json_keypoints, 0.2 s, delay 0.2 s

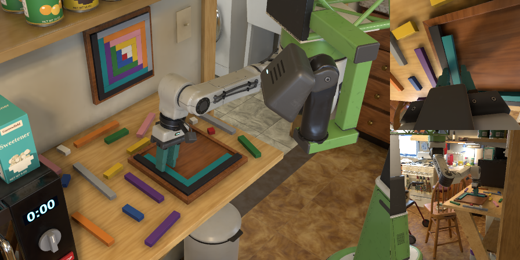R 578 -255 1029, 19 9 -98, -88 -43 -21, 30. Base. Camera 848 752 1921, -27 -76 -60, -94 33 0
{"arm": {"points": [555.0, -265.9, 1146.1, 599.5, -244.7, 1033.9, 556.0, -265.9, 1023.5]}, "base": [0.0, 0.0, 0.000]}

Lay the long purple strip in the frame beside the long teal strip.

{"arm": {"points": [586.6, -248.3, 1172.1, 622.9, -231.0, 1056.3, 578.7, -252.5, 1049.9]}}
